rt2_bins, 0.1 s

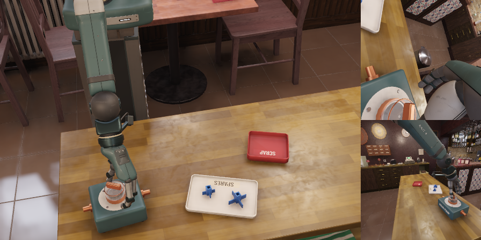R 751 68 914, 5 -33 -94, 84 53 -14, 76, tips 16 1 125, 21 91 126, 4 92 126. Camera 1498 205 1813, -75 4 -66, 9 100 -4

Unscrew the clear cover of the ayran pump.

0 138 129 128 130 129 128 57 128 128 128 128 128 128 128 128 128
